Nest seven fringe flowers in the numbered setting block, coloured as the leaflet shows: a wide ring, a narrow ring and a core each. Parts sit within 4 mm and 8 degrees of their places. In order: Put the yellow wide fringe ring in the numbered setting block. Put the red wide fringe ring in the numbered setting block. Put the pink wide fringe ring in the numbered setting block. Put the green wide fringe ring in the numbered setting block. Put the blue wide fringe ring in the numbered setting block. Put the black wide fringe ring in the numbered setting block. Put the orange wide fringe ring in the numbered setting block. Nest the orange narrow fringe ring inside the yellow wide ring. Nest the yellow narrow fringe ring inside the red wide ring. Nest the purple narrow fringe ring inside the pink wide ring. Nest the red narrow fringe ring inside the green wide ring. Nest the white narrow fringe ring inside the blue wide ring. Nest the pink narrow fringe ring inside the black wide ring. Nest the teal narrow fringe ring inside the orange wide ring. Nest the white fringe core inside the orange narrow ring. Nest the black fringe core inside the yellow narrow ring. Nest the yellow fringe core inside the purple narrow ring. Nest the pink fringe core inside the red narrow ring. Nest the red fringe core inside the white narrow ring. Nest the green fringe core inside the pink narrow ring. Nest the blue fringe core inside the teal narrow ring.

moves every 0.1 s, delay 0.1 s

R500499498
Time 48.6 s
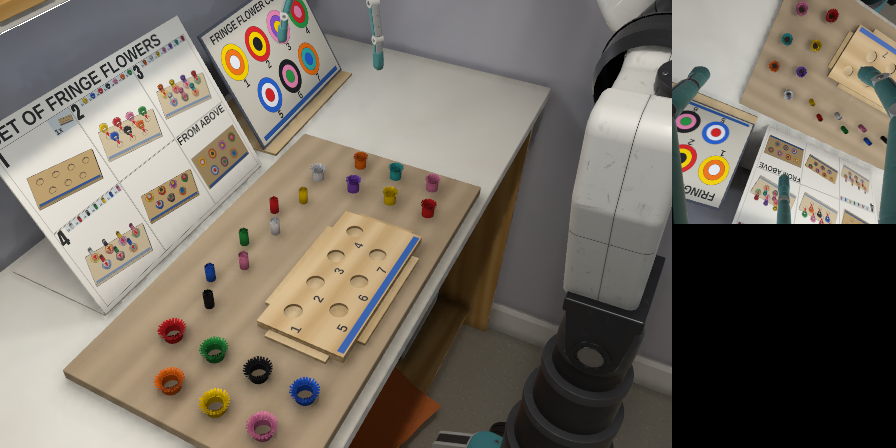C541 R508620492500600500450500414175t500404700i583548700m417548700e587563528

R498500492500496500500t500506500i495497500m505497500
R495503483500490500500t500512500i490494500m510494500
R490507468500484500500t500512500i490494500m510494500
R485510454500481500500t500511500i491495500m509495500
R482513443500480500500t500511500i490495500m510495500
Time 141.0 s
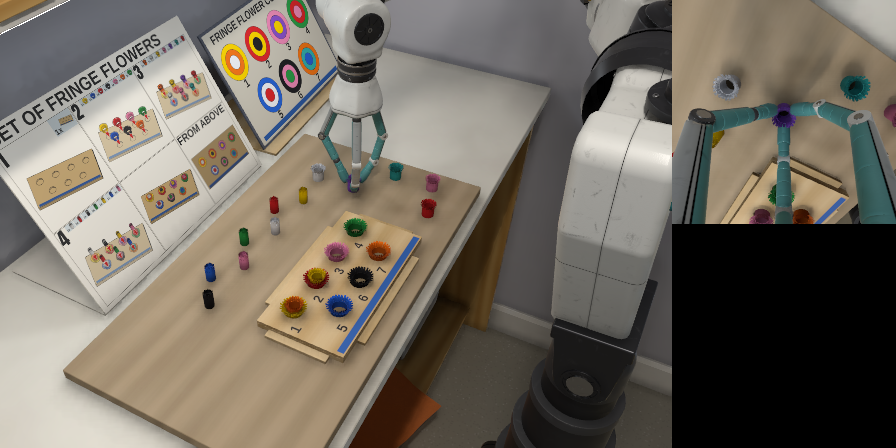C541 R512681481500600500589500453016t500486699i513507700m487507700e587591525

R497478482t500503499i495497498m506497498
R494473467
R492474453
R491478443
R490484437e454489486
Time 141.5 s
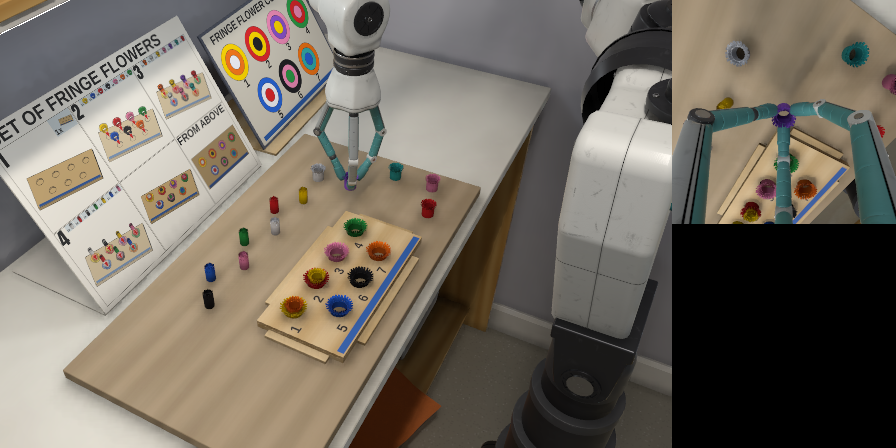C541 R510673470500600500588500453016t500485699i513507700m487507700e582588523

R489489435e452489484
R489494435e449492480
R490498436e449496477
R491503444e456500479
R494507456e466503482
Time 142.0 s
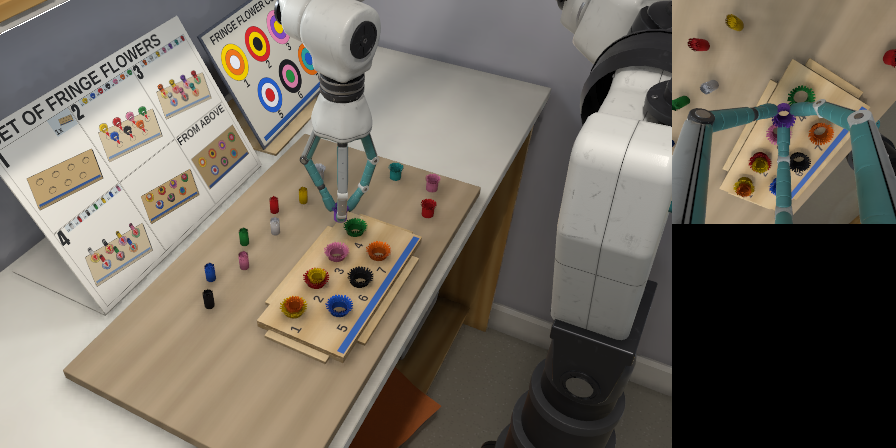C541 R506670445500600501589500453016t500485699i513507700m487507700e561583515

R496508471e479505489
R498506484m507498498e491504496
hold
hold
hold
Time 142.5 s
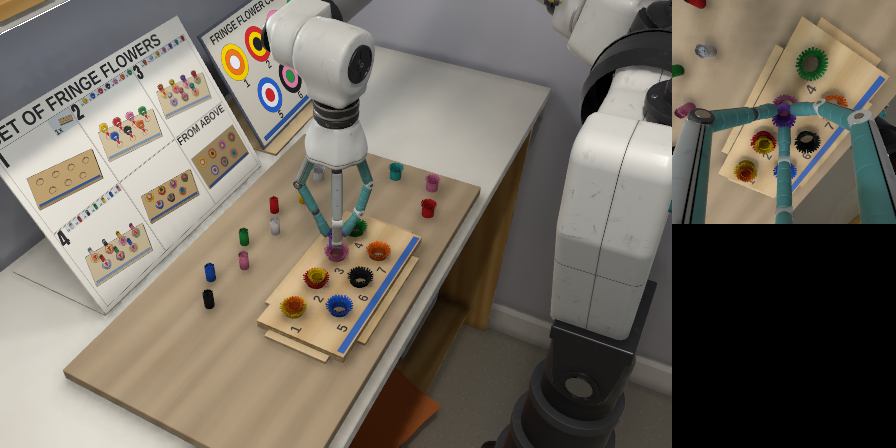C541 R505672436500600500588500453016t500486699i513507700m488508700e550584510

R501504498
R501508498
R501511497
R500511498
R500509498
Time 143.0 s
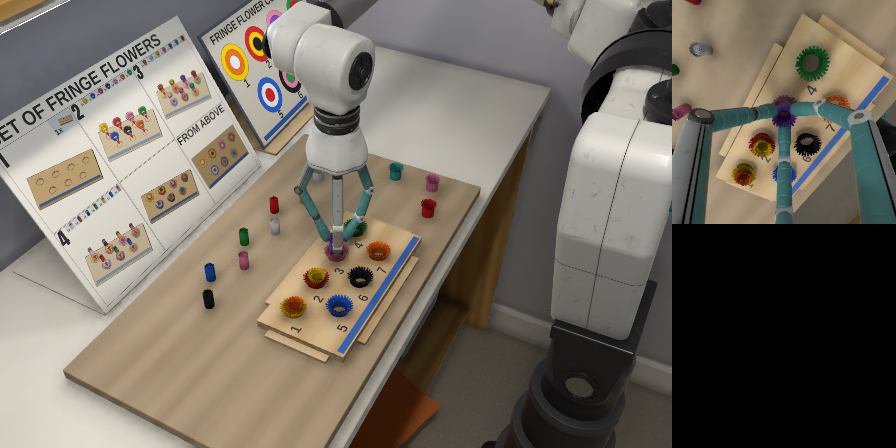C541 R505675435500600500589500453016t500486699i513507700m488508700e550585510

R500506499
hold
R501501499
Rm506496498
hold
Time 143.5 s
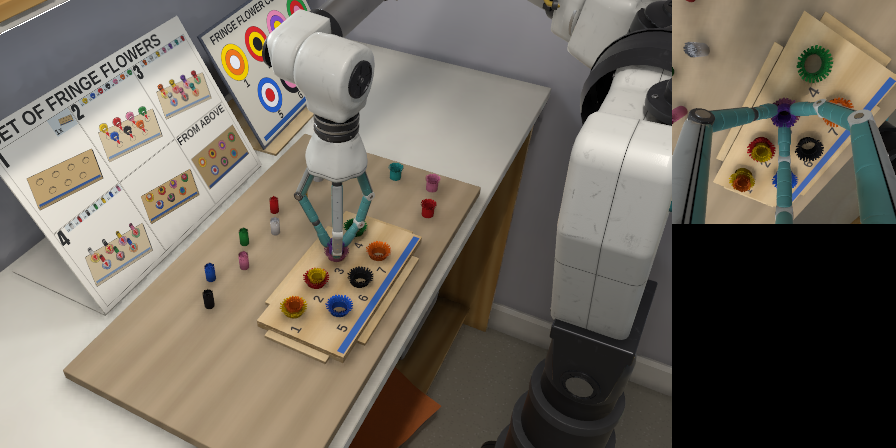C541 R505677435500600500589500453016t500486699i513507700m488508700e549587509

hold
Rt500502500i497499499m503499499
Rt500501500i500500501m500501500
Rt500499500i501500500m499501500
Rt500498500i501501500m499501500
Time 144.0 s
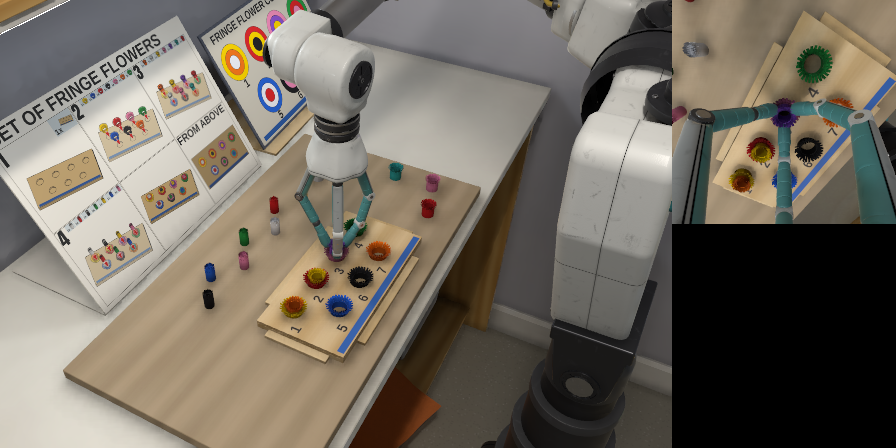C541 R505677435500600500589500453018t500485699i514507700m487508700e550587510

Rt500497500i502501500m498501500
Rt500497500i502502500m498501500
Rt500494500i506504500m494503500
hold
hold
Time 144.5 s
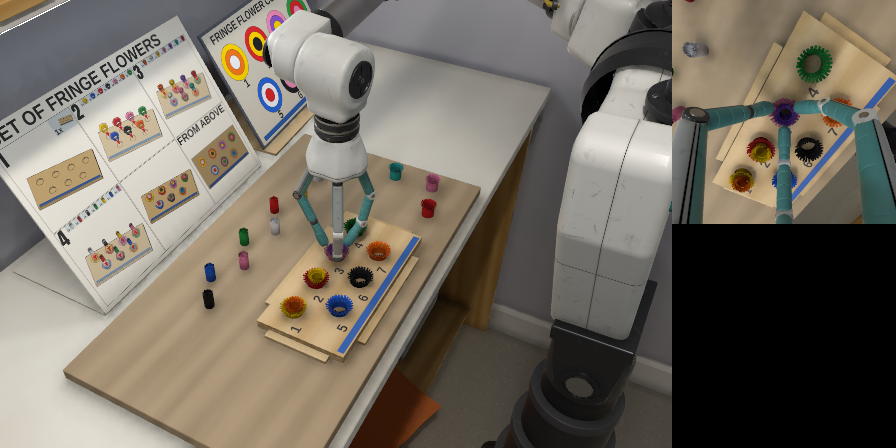C541 R505677435500600500589500453030t500479699i519511700m482511700e550587510

Rt500499500
R501494499i500500499
R503485501
R512479508
R527478519
R541483529
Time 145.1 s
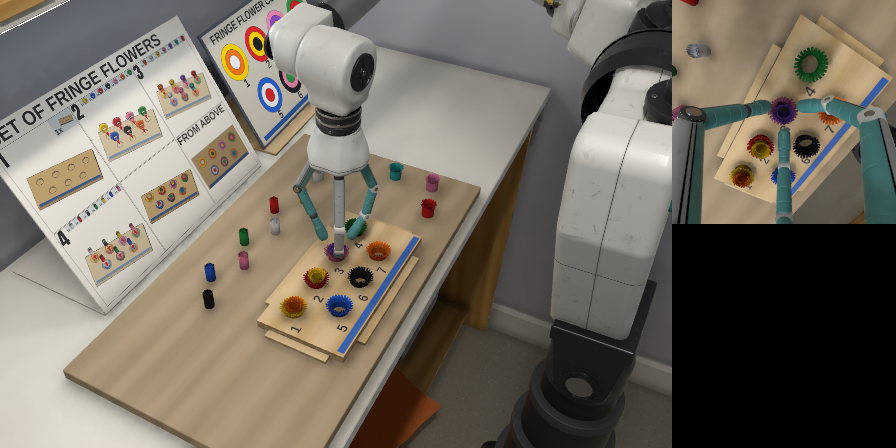C541 R506674436500600500589500453034t500477700i521512699m480512700e551585510

R551490536e566498530
R554496539e574502529
R556501539e579504525
R555505538
R554509537
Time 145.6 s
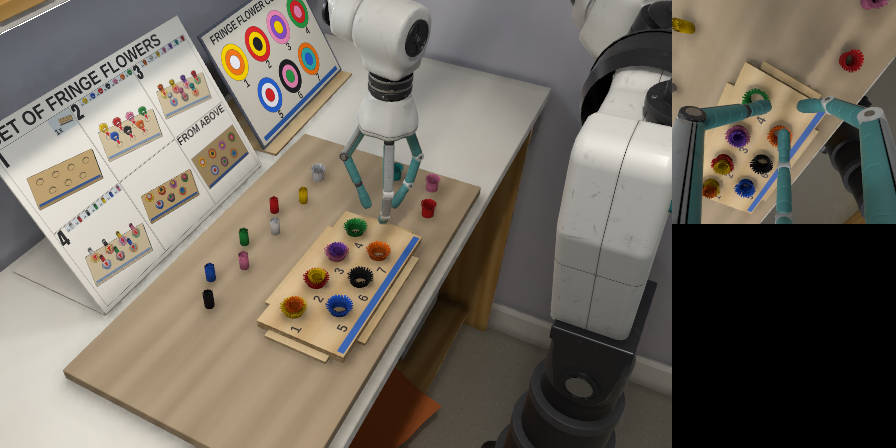C541 R525670451499600500588501453034t500477700i521512699m480512700e576584522

R547512532
R536514524
R523512515
R512508507
hold
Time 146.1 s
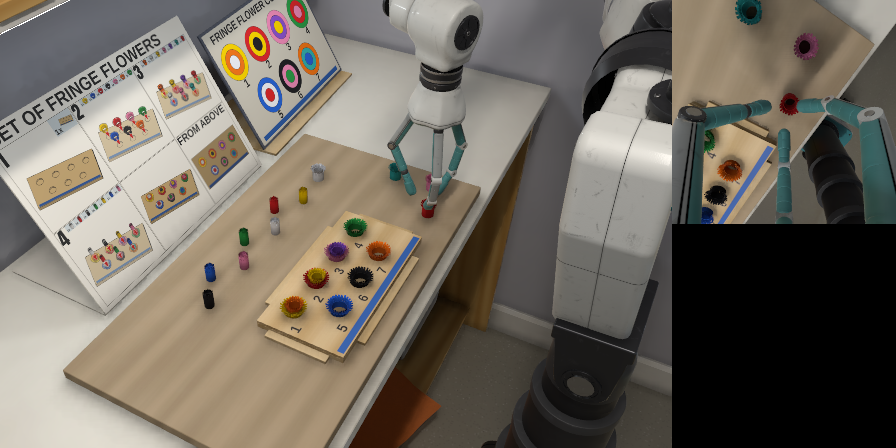C541 R542675464499600500589500453034t500477700i521512699m480512700e603590526

hold
hold
hold
R500505499
R500510499
R500513499
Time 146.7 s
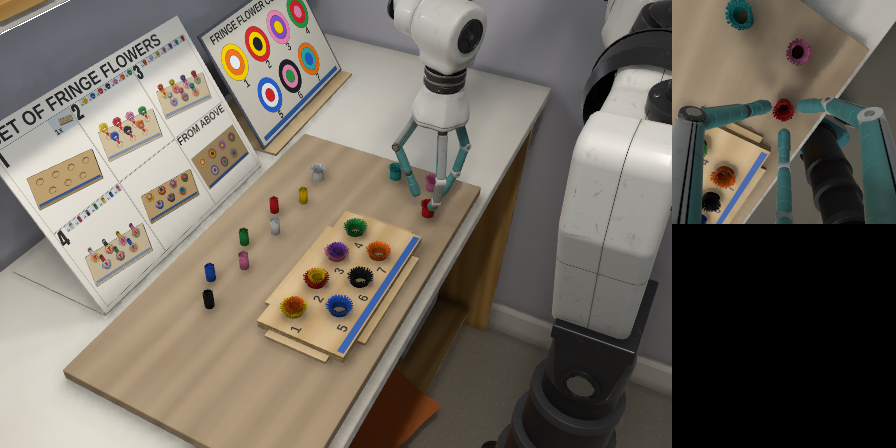C541 R543677465500600500589500454034t500477700i521512699m480512700e605591526

R500512498
R500508498
hold
hold
hold
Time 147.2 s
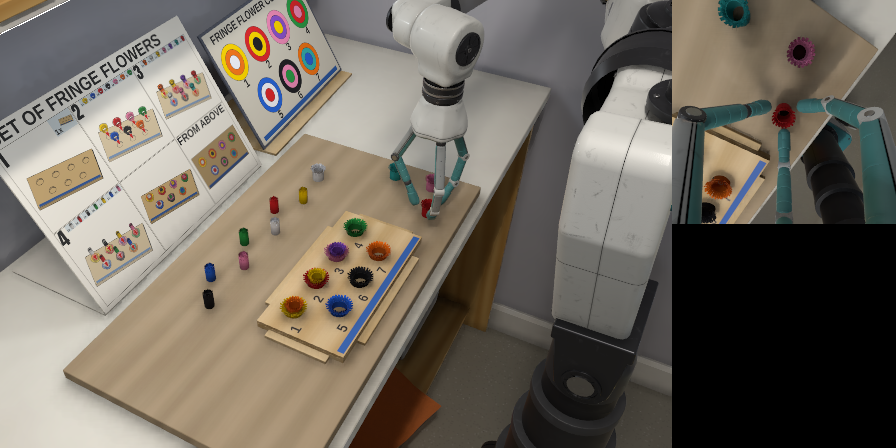C541 R543681465500600500588500453034t500477700i521512699m480512700e604592526

hold
Rt500505500i496498500m505497499
hold
Rt500505500i496498500m505497500
Rt500505500i496498500m504498500
Rt500505500i496498500m504498500
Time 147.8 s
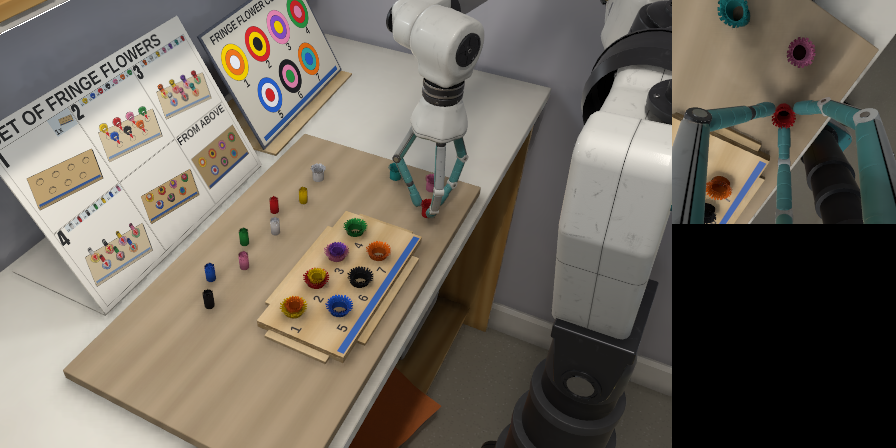C541 R543681465500600500589500453022t500483700i516509699m485509699e604592526

Rt500505500i496498500m504497500
Rt500501500i499499500m501499500
Rt500504498i495497498m505497498
R499494498
R496486496t500505499i494496498m506496498
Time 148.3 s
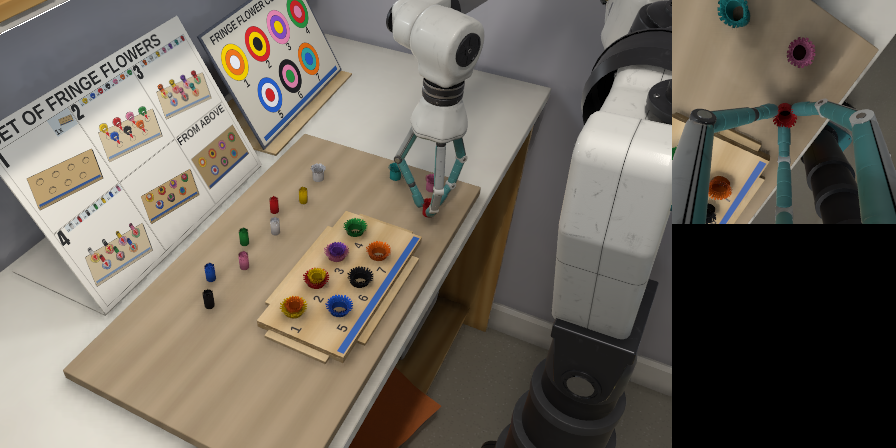C541 R543681465500600500589500453016t500487699i514508699m488507700e604592526

R486477492e488488500
R473472486e469483498
R459473480m506497498e453482497
R450478475e441484493
R445485473e438488490
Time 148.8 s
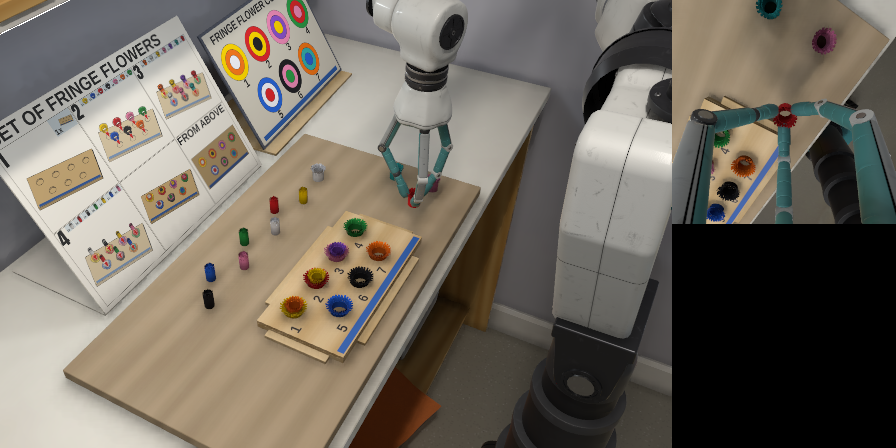C541 R534673460500600500589500453016t500487700i514508699m488507700e595588525

R445492472e437492485
R451499475
R462505480
R475506486
R487505492
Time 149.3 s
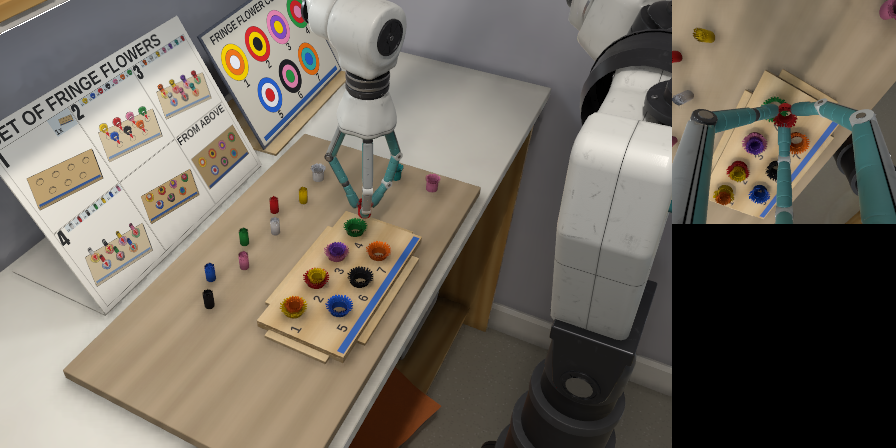C541 R514671451501600500588500453016t500487700i514508699m488507700e569584519

hold
hold
Ri494498498
R501499499
hold
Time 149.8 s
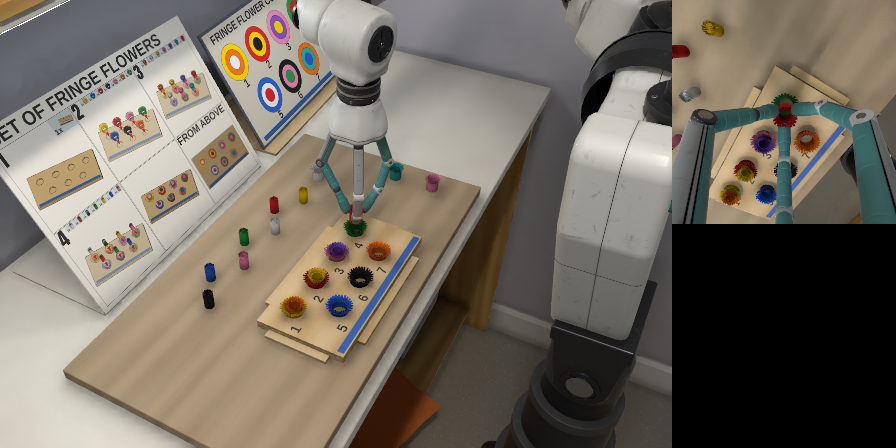C541 R512672450500600500589500453016t500487700i514508699m488507700e566585518

hold
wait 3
R500503499
R499508499
R499511498
R499511498
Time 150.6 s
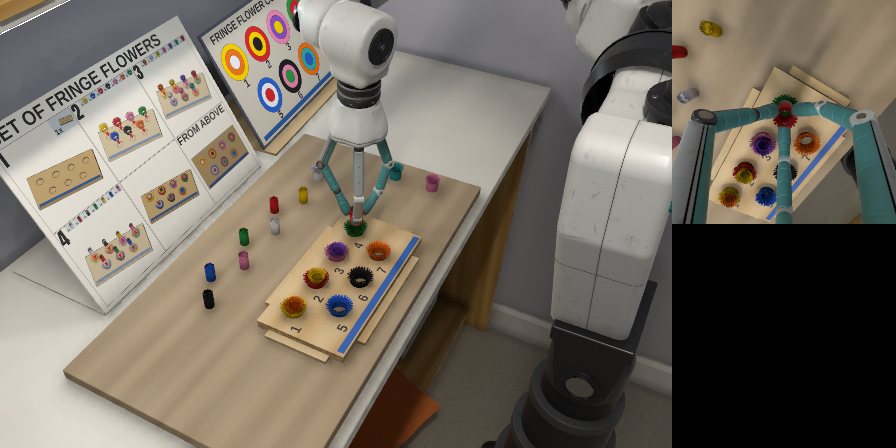C541 R512674450500600500589500453016t500487700i514508699m488507700e566586518

R500508498
R501506498
R501504499
hold
hold
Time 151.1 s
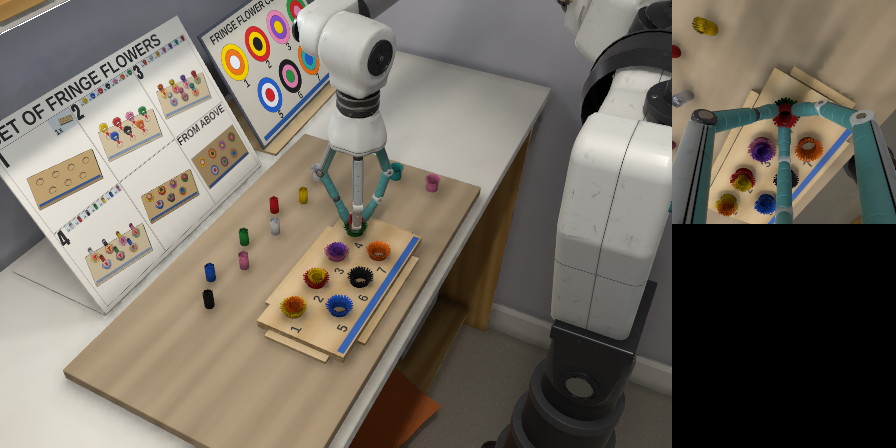C541 R512677450500600500589500453016t500487700i514508699m488507700e565587518

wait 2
Rt500502499i497498499m503499499
Rt500499500i500500501m500500501
Ri501501500m499500500
Rt500498500i501501500m499501500
Rt500498500i502501499m498501499
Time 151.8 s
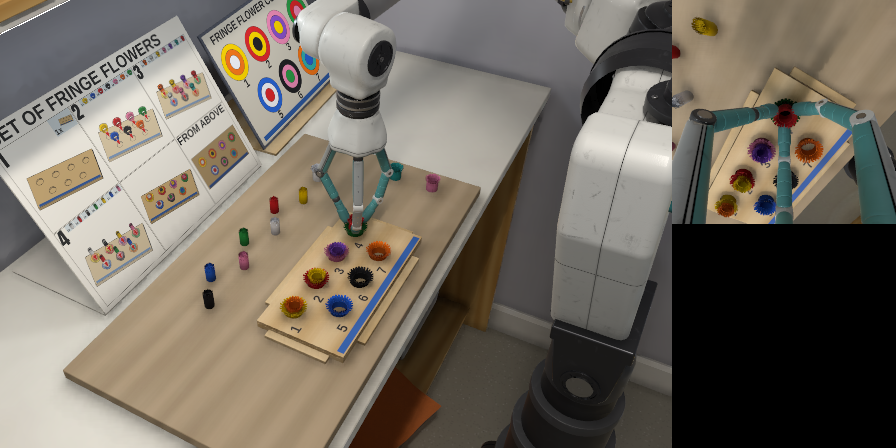C541 R512677450500600500589500453018t500486700i515509700m487508700e565588518

Rt500497500i502501500m498501500
Rt500492500i507503500m494503500
Ri505502500
Ri502501500
hold
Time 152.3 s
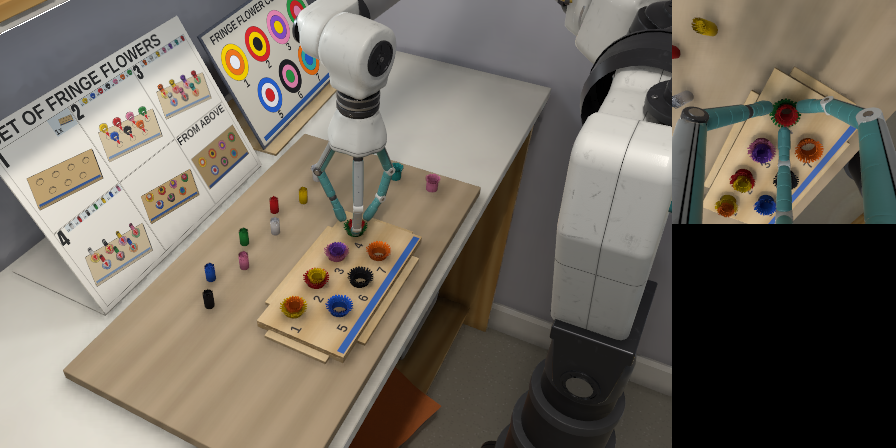C541 R512677450500600500589500453032t500478700i521512699m481511700e565588518

R500494499
R500486500
R496480509
R491479524
R485483540e526496509
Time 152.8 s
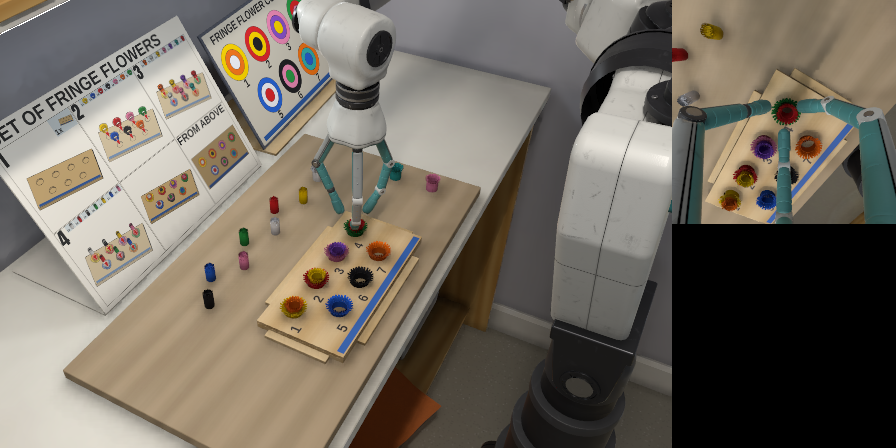C541 R511673451500600500589500453034t500477700i520512699m480512700e566586518

R481489551e527499509
R479495555e525500508
R478501557500499500500
R478505556
R479509554
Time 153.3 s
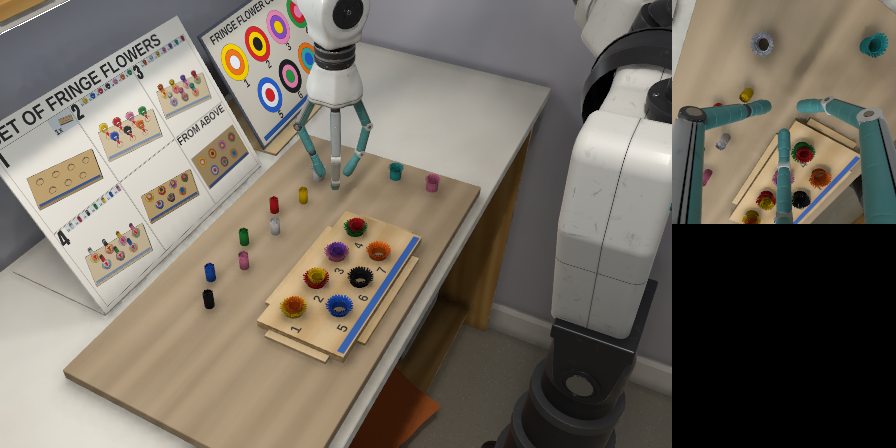C541 R503671472500600499589500454034t500477700i520512699m480512700e575585521

R482511547
R487513535
R492511522
R496507510
hold
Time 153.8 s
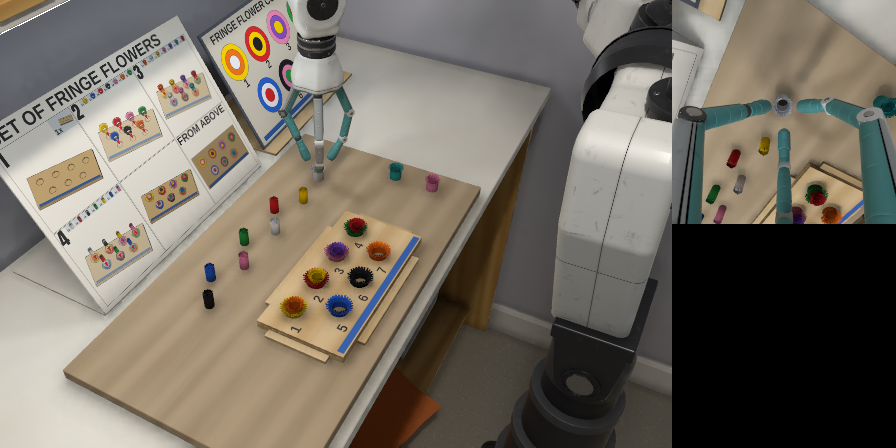C541 R497676488500600499589499454034t500477700i520512699m480512700e578589522

hold
R500499499
hold
R500500499
R501504498
R501510498
R501512498
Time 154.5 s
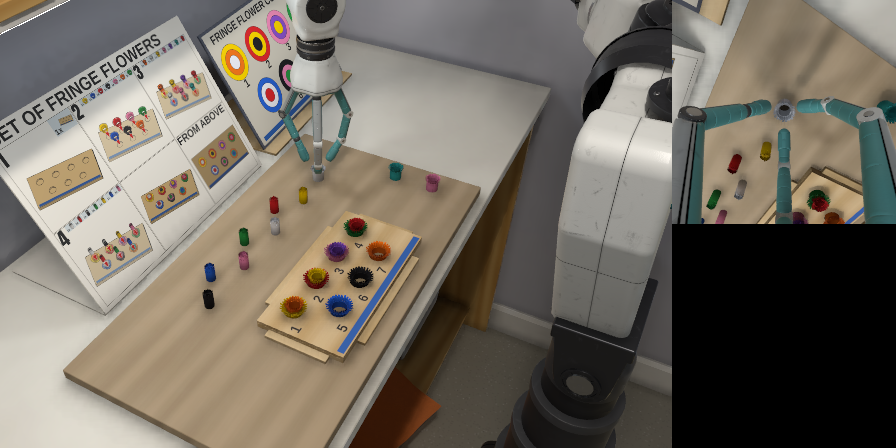C541 R497677489500600500589500454034t500477700i520512699m480512700e578590522

R501512499
R500508499
hold
hold
hold
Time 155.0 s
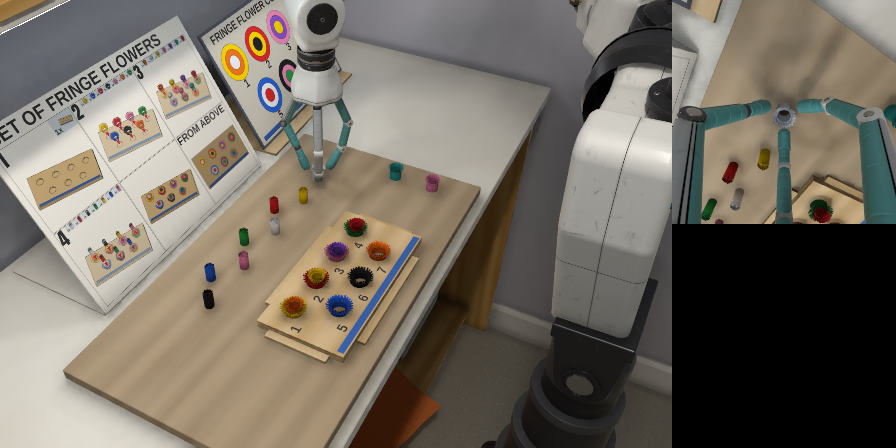C541 R497681489500600500589500454034t500477700i520512699m480512700e577591522

hold
Rt500506500i496497500m505497500
hold
Rt500506500i496498500m505497500
Rt500506500i496498500m505497500
Rt500505500i496498500m505497500
Rt500506500i496498500m505497500
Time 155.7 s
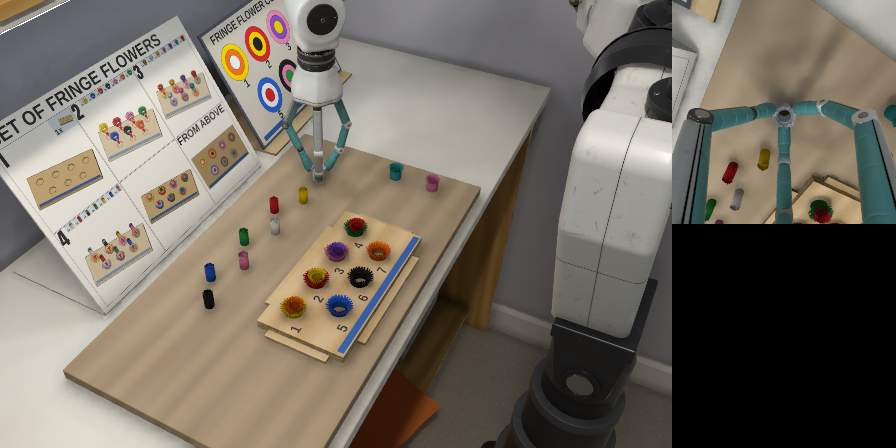C541 R497681489500600500589500454019t500485700i515509699m486508700e577592522

Rt500503499i496498499m504497498
Rt500504498i494496498m506496497
R501494496i494496497
R501486491m506497498
R502478479
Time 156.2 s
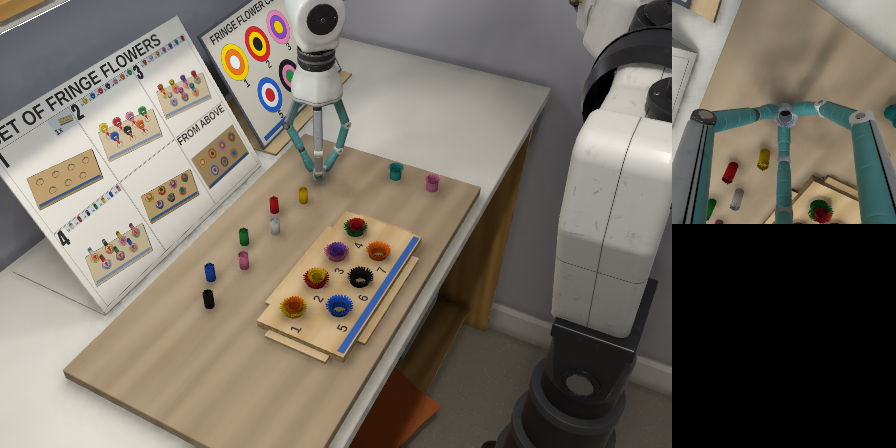C541 R497681489500600500589500454016t500487699i514508700m488507700e577591522

R504474463e492487497
R505475449e486485495
R507478439
R507483435
R508487433
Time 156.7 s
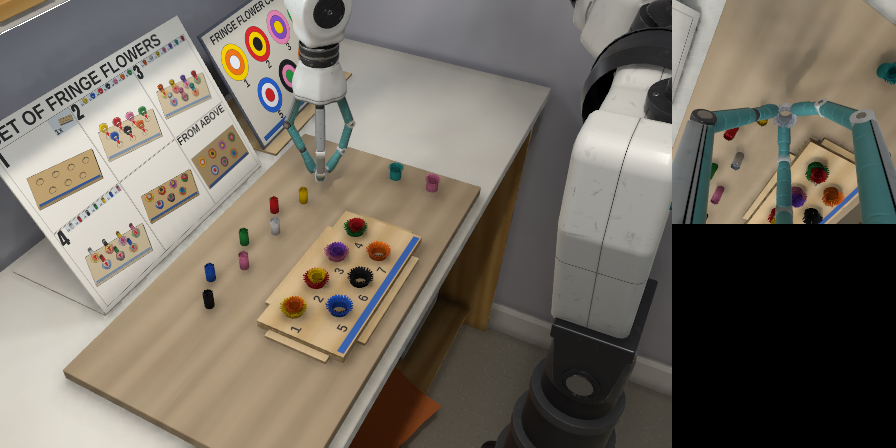C541 R498672475500600500589500454016t500487699i514508699m488507700e573586521

R508490432
R508492431
R508494431i495498499e461492480
R508496431
R508498431
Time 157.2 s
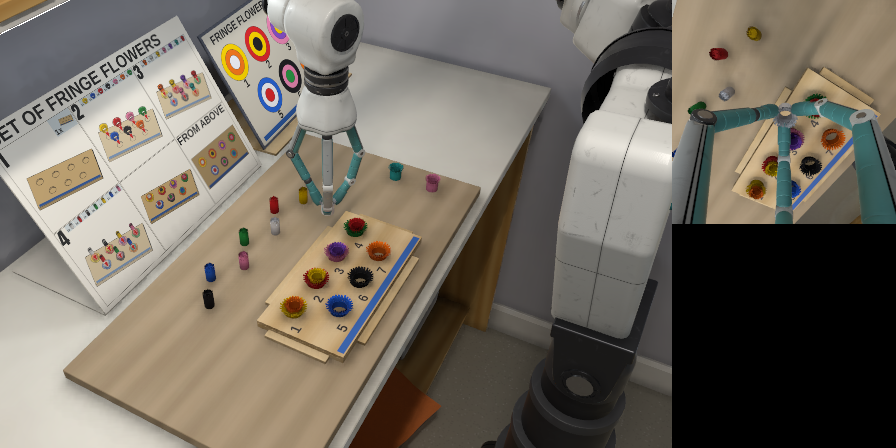C541 R501668448500600500589500454016t500487699i514508699m488507700e558583514

R509500430
R508502432
R508505433
R507508441
R506510454
